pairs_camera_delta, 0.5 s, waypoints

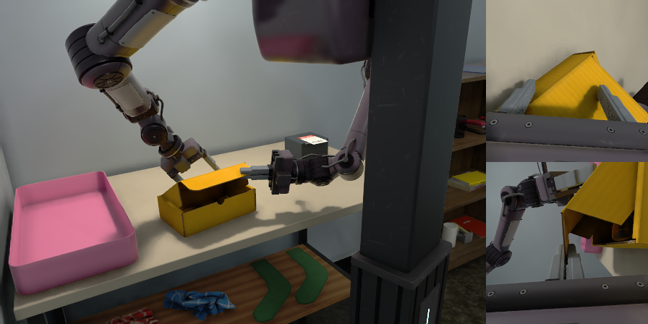R 4 29 1017, -98 2 -17, -6 88 46, 3. L -116 47 1123, 55 63 56, 82 -53 -21, 91. Base. Camera 500, -5 -94 -33

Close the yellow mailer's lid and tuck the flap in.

R: position x=+0 y=+0 z=+1 rotation rx=+0.0 ry=-0.3 rz=-0.1 grip=+29 | L: position x=+2 y=+4 z=-2 rotation rx=+0.1 ry=-0.2 rz=+0.2 grip=-1 | base forward=+0 left=+0 turn_left=+0.0
